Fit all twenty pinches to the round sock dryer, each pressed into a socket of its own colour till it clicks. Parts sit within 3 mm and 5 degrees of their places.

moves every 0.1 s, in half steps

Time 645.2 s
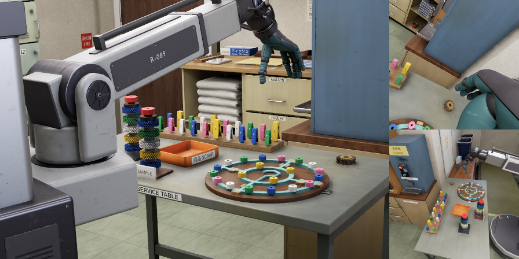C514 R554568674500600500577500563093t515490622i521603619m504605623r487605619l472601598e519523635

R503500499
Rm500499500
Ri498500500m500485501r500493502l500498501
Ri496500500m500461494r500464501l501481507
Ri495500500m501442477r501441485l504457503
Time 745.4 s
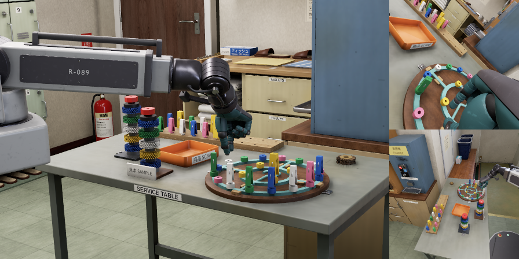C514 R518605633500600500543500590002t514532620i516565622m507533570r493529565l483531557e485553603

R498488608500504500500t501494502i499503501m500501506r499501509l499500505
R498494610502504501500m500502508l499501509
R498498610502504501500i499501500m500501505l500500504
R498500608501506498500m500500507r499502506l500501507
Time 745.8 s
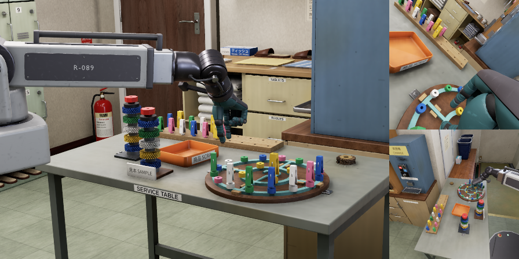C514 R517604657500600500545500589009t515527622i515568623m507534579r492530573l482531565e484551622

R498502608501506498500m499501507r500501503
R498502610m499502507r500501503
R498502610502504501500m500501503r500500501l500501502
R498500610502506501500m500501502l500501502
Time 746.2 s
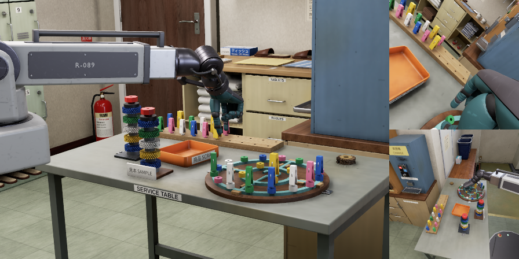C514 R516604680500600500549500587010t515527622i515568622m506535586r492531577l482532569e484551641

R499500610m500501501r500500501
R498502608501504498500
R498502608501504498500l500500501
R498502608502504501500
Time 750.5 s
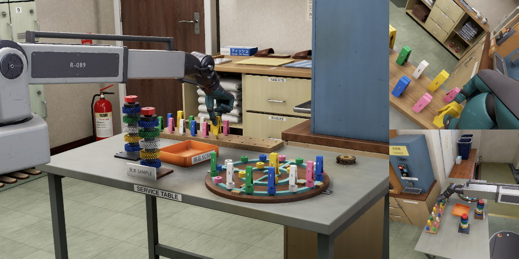C514 R515613745500600500555500583000t516537621i516565622m507532576r492528568l484530559e485561702

R513442475t502514495i501486497m500499496r500500496l500500498
R526444448t501512495i501487497m500500496l500501499
R539460421t501511496i502488498r500500497
R545474408i502488497m500500497r500500497
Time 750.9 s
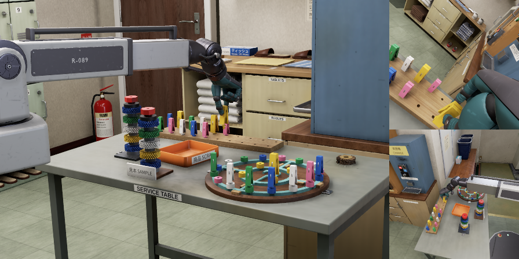C514 R521603732500600500555500583000t517537621i515566623m507532572r492528565l483531557e489551693

R546482404t501510496m500500498
R546488404t500510496r500501498
R546492404i501489498
R546496404t500510496
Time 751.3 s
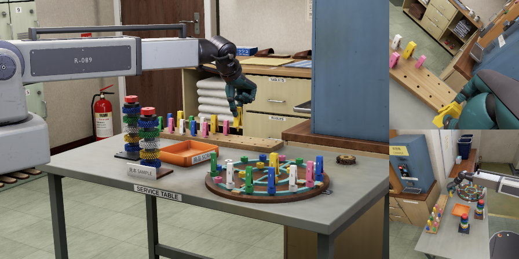C514 R531601711500600500555500583000t516537621i515566623m507532570r492529564l483531556e497549674

R547498403497500501500
R547498403t501511496i502488497
R548500405
R548502405
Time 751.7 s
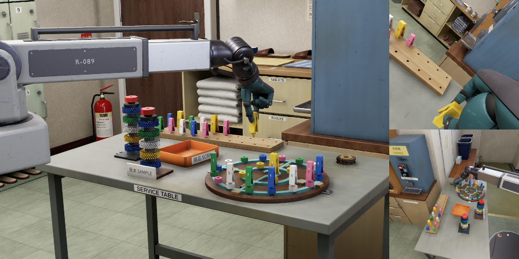C514 R541600690500600500555500583000t516537621i515566622m507532570r492529564l483531557e505548657

R546502404498500499500
R546504404
R546506404
R546508404
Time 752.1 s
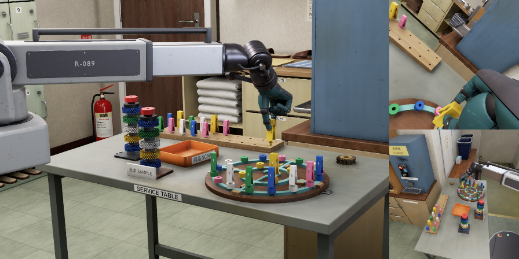C514 R551601669500600499555500583000t516537621i516566622m507532570r492529564l483531557e514549639

R546512406
R543518414
R537524427
R524530454
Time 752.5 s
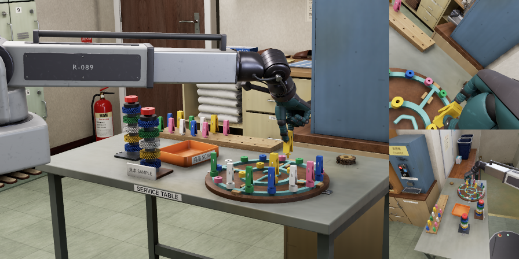C514 R559606651500600499555500583000t516537621i516566622m507532570r492529564l483531557e522552623

R511530479t500511497
R502518494
R500506500
hold
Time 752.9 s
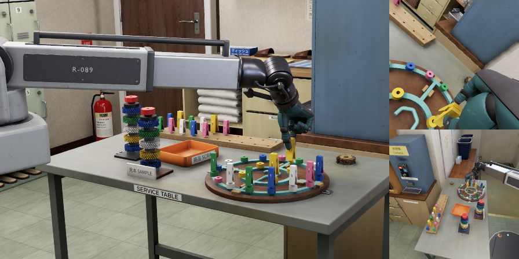C514 R560609650500600499555501583000t515537622i516565622m507532570r492529564l483531557e523556621

hold
R502500501
hold
R501500503
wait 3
R501504498
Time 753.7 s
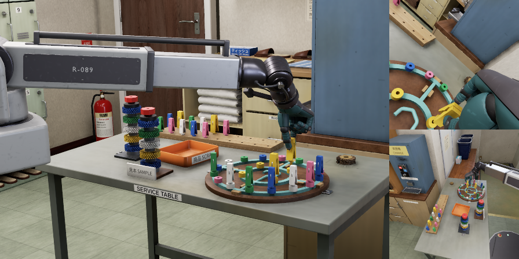C514 R560609650500600499555501583000t515537622i516565622m507532570r492529564l483531557e523556621

R499508497501500503500
R499512497
R500512500
R502512501
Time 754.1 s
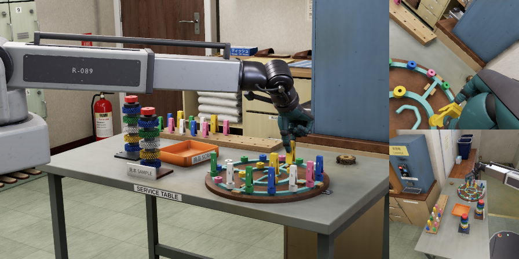C514 R559611650499600500555501583000t515537622i516565622m507532570r492529564l483531557e523558621

R502510501
R502506501
hold
hold
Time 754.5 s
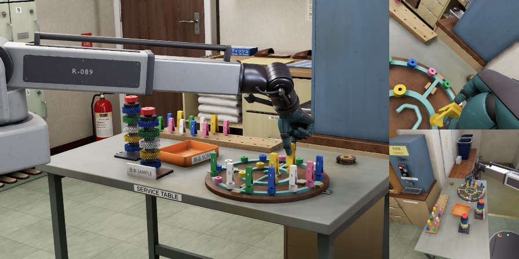C514 R560613650499600500555501583000t515537622i516565622m507532570r492529564l483531557e524559621

R500508500t502516493i502484496m500501501
R500516500t504528485i505471490m500501502r499501500l501500502
R500520500t506537477i507461483
R499528502i508460482m499500500r499500499l501500501
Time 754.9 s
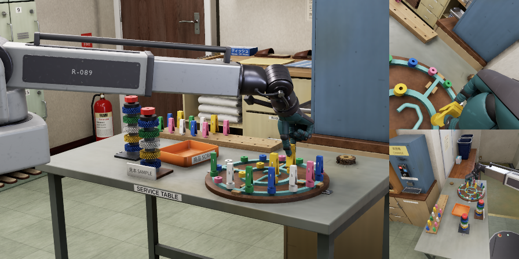C514 R560614650499600500555500583000t515539621i515566622m507533571r492529565l483531557e524560621

R502530501i508459481m500500499
Rt506536477i508460482
R502522501m500500499r500500498
R502514501
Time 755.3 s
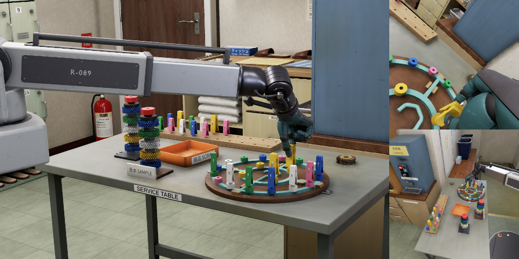C514 R559614650500600500555500583000t515539621i515566622m507533571r492529565l483531557e524561621

hold
R502514501
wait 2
R502504501
R502496501
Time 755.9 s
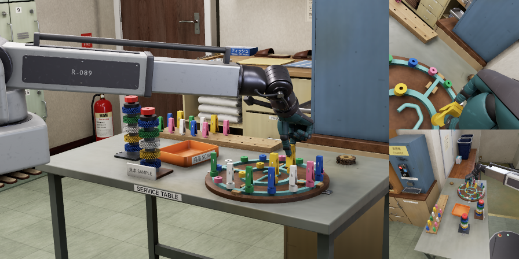C514 R559614650500600500555500583000t515538621i515565622m507533570r492529565l483531557e523560621

R502496501
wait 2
Rt505531482i506468487
Rt502513495i502487497r500500499l500499500
Rt500499500i500501500r500500499l500500499
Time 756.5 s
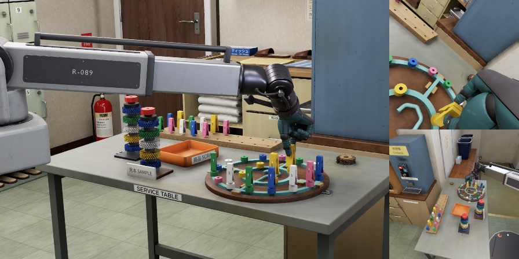C514 R560613650499600500555501583000t515537622i515565622m507533570r492529564l483531557e523560621

Rr499500500l500501500
Ri500501500r500500501l500501500
Rt500500499r500500501
Rt500498499i500502500
Rt500497499i500503500r500500499
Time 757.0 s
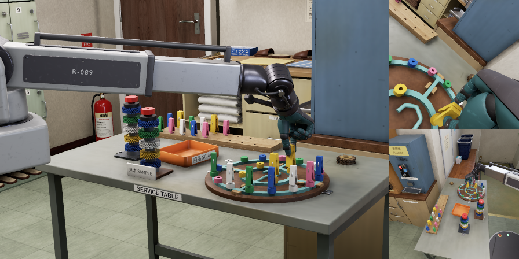C514 R560613650499600500555501583000t515535621i515568623m507533570r492529565l483532556e524559621

hold
Rt500496500i500502500m500500503r500500503l500499504
Rt500494501m500501510l500500509
R499490502m500501507r499502510l500500507
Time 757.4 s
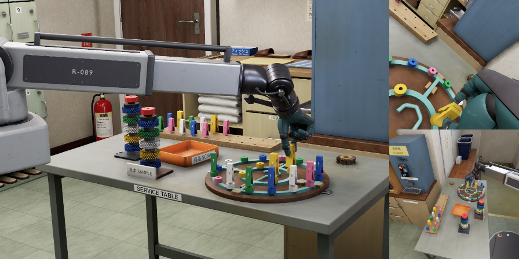C514 R560613650499600499555501583006t515531621i515570623m507533573r492529567l483531560e524559621

R498478504m499503510l500501508
R495466517i500499500m499502507r499501506
R489460537i499498500m499502507r500501503l500501502
R479472567m500501505r500501503l500501502
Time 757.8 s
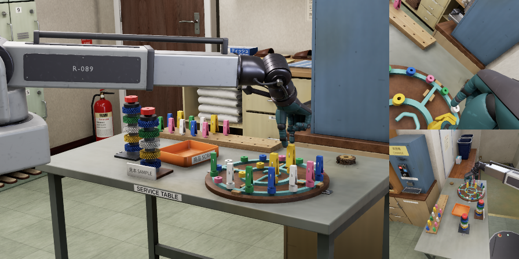C514 R558607653499600499555501583010t515527622i515570623m506535584r491530576l482532567e522554624

R470486592i500498500m500501503l500501502
R466496603i500499500l500500504
R463498604
R463498604l500500501
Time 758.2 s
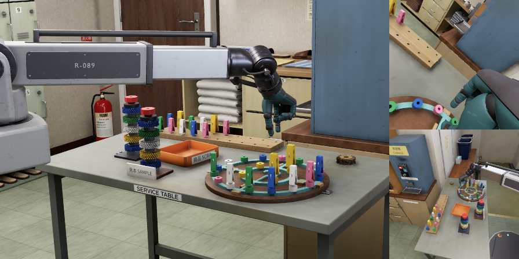C514 R551605674499600499555501583010t515527622i515568623m506536587r491532578l482532570e516552642

R466500603l500500501
R466500603501500498500
R466500603
R464500602
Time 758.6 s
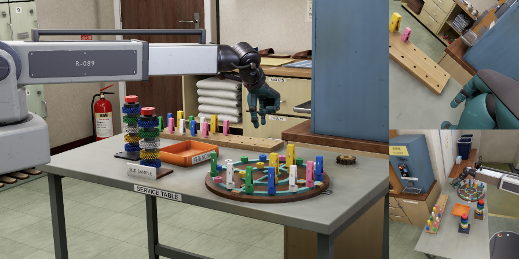C514 R543604697500600499555501583010t515527622i515568623m506536587r491532579l482532570e509552661

R464500602502500501500
R466500603
R466502603
R464502602
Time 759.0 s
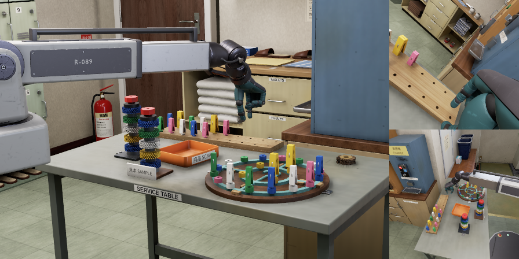C514 R535605720500600499555501583010t515527622i515568623m506536587r491532579l482532570e503552681

R467502601503500499500
R467504601
R465508600
R467510595
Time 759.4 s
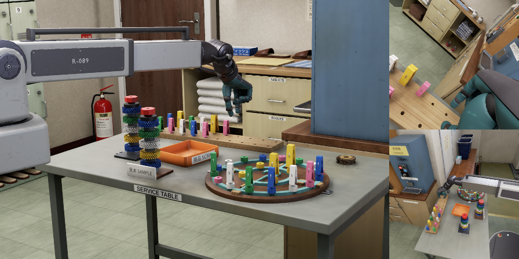C514 R527606742500600500555500583010t515527622i515568623m506536587r491532579l482532570e497553700

R472512584
R481514561
R489514537
R496510516
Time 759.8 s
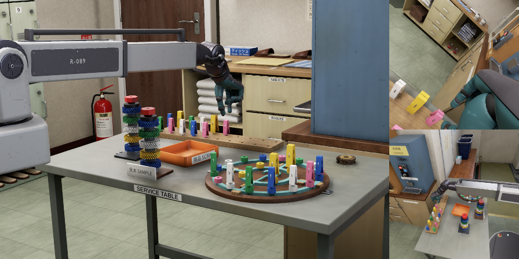C514 R523609756500600500555500583010t515527622i515568623m506536587r491532579l482532570e494556713

hold
hold
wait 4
R501498498
hold
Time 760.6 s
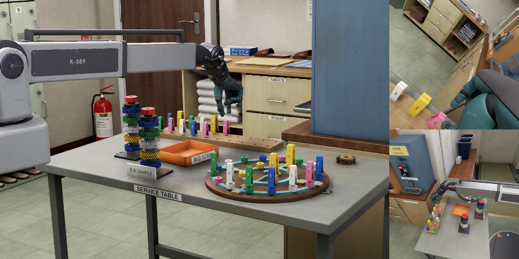C514 R522609757500600500555500583010t515527622i515568623m506536587r491532579l482532570e493556713

hold
hold
R502512501
R501524503t500501500
R500536500t500504500i500497500
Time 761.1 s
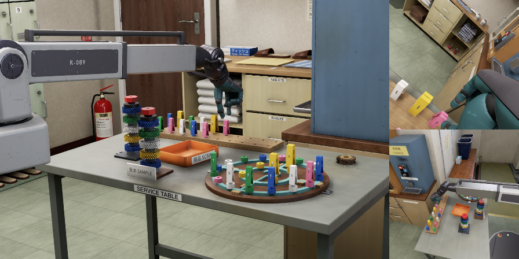C514 R522612757500600500555500583010t515527622i515568623m506536587r491532579l482532570e493558713

R501542498
R503536499t500504500
R502526501t500504500i501496499
R500514500i501495499
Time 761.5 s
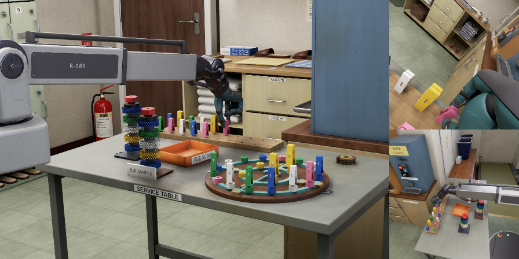C514 R522619757500600500555500583004t515532622i515565623m506536587r491532579l482532570e493565714

R501508498t500503501i500498500
Rt500503500i500502500
Rt501505498i500501500
Rt502516493i502487497m500499496r500499496l501500497
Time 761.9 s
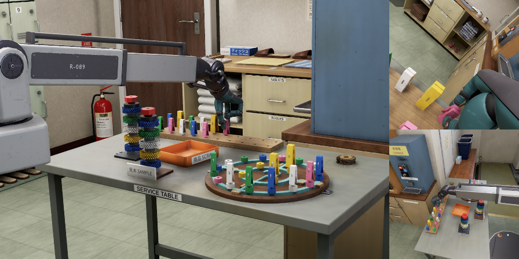C514 R522620757500600500555500583000t515535622i516565623m506536587r491532579l482532570e493566713

Rt503526487i504474491m500498496l501499496
Rt503526486i505471489m500498496r500499496l502499496
Rt503527486i505470488m500498496r500499496l502499496
Rm501498496r500499496l502500496
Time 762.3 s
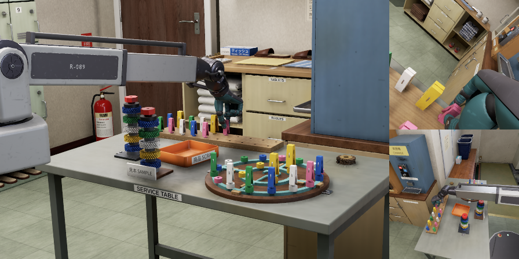C514 R522620757500600500555500583000t515538620i516563622m506534582r492531575l483531566e493566713

Rm501499496r500499496l501499496
Rm501499496r500499496l501499496
R500498500t504524488i503474490m500499496r500499496l500499496
R500488500t504520491i502478493m500499496r500499496
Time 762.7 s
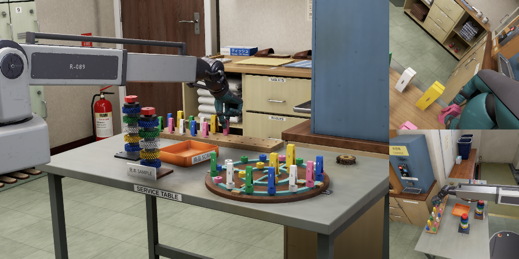C514 R522620757500600500555500583000t514538621i517562622m507533578r492529570l484530560e493566714

R503472499t504517492i501482494m500499496r500499496
R508452486t504515494i501484496m500499496r500499496l500501499
R518440468t504513495i502486496m500500496r500500496l500501499
R532448440t503512496i502487497
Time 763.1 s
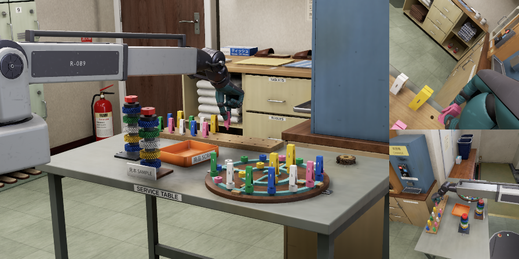C514 R524611754500600500555500583000t515538621i516563622m507532573r492528567l483530558e495558711

R544462416t503511496i502488497m500500497r500500497l500501499
R548474405t502511496m500500498r500500497
R552482402
R552490400i501489497
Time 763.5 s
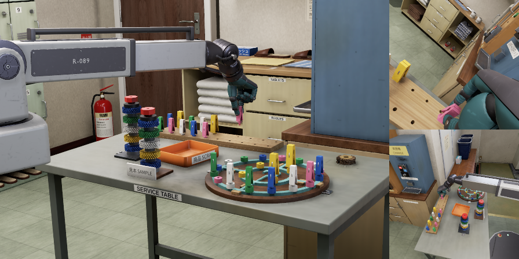C514 R534605734500600500555499583000t516537621i516563622m507532570r492528564l483531556e502552693

R552492400497500501500t501510496
R551494400
R552496400
R552498402
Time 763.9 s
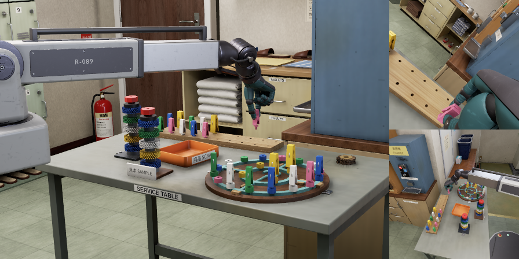C514 R545603713500600500555500583000t516537621i516563622m507532570r492528564l483531556e512551674

R552500402
R551500400
R551502400498500499500
R552502402
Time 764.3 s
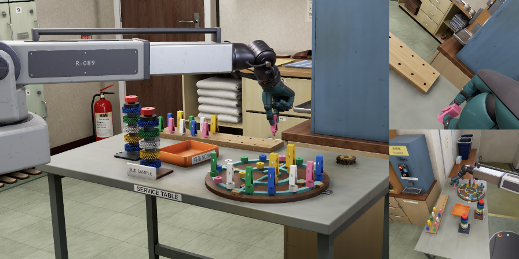C514 R556603691500600500555500583000t516537621i516563622m507532570r492528564l483531556e521551656

R552504402
R552504400
R552506402
R552508402t500509497
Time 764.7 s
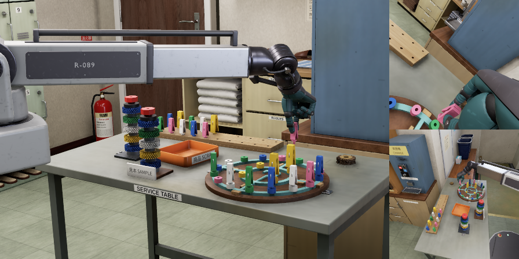C514 R567604669500600500555500583000t516537621i516563622m507532570r492528564l483531556e531552638

R551512404
R546518411
R541524422
R528528449
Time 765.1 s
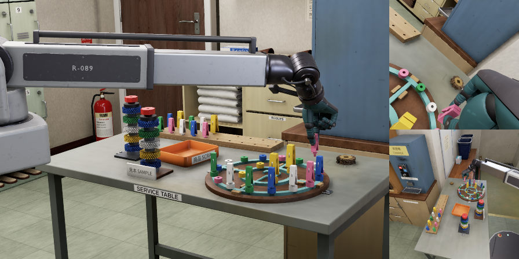C514 R577608650500600500555500583000t515537621i516563622m507532570r492528564l483531556e540555621

R513528475
R503518493498500499500
hold
hold
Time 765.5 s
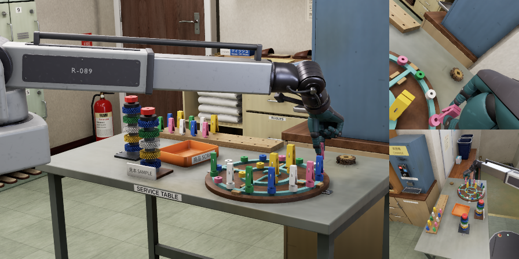C514 R578612646500600499555501584000t515537621i516563622m507532570r492528564l483531556e542558618

hold
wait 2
R500500504
hold
hold
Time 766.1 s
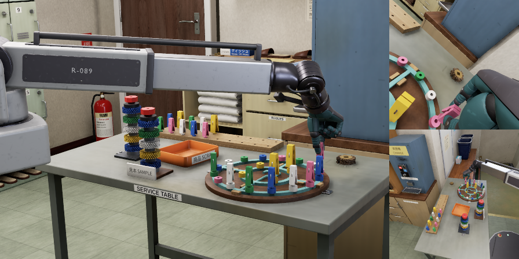C514 R578612647500600499555501583000t515537621i516563622m507532570r492528564l483531556e542558619

R500500500
hold
R501502498499500502500
R501508498500500506500
R501512498500500506500
R503514499
